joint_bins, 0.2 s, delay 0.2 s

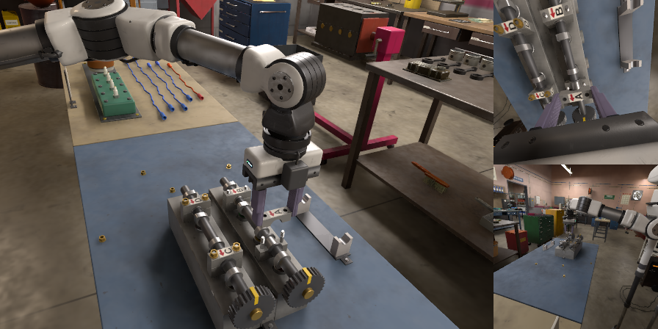R joints 10 102 98 67 76 88 27, 697 -439 162, -1 1 -100, 97 -23 -1, 55. Torso joints 628. Base. Camera 357 -744 530, 56 64 -52, 77 -63 6

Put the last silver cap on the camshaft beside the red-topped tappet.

129 127 129 129 129 126 127 105 128 128 128 128
